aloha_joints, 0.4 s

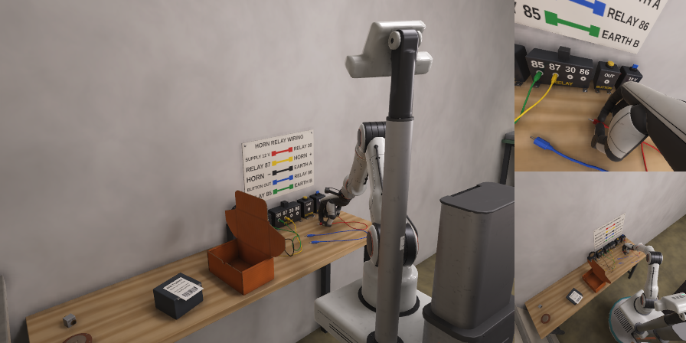R joints 36 38 98 59 29 -75, 672 -286 10, 9 28 -96, 94 -34 -1, 0, tips 25 53 154, 27 77 156, 9 62 90, -14 59 80, -31 60 73. Torso joints 480. Base. Camera -524 767 761, 83 -48 -28, -52 -85 -5
[0.627, 0.665, 1.708, 1.030, 0.505, -1.304, 0.00, 0.025, 0.053, 0.154, 0.027, 0.077, 0.156, 0.009, 0.062, 0.090, -0.014, 0.059, 0.080, -0.031, 0.060, 0.073, 0.480, 0.000, 0.000, 0.000]

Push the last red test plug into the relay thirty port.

[0.574, 0.595, 1.717, 0.806, 0.430, -0.849, 0.00, 0.028, 0.073, 0.143, 0.030, 0.059, 0.144, 0.009, 0.064, 0.087, -0.014, 0.061, 0.079, -0.031, 0.060, 0.071, 0.480, 0.000, 0.000, 0.000]
